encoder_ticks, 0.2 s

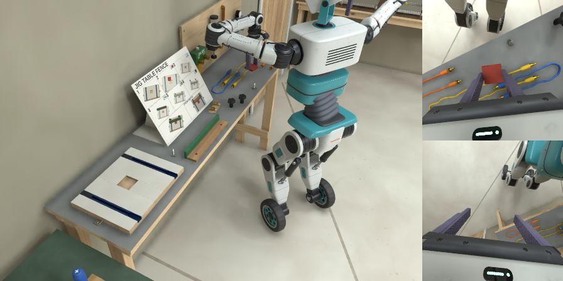R joints 155 68 -115 111 126 -115 46, 309 -341 292, -1 0 -100, 0 100 0, 128. L joints 105 46 -97 121 100 -88 93, 372 166 83, 0 0 -100, -31 95 0, 55. Torso joints 329. Base. Camera -1050 1167 965, 68 -36 -63, -47 -88 0
3815,2818,741,3308,3485,735,2571,128,3238,2572,945,3430,3191,1051,3106,55,329,0,0,2048

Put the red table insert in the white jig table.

3815,2817,741,3308,3485,736,2572,128,3269,2664,965,3462,3226,1004,3091,45,329,0,0,2048
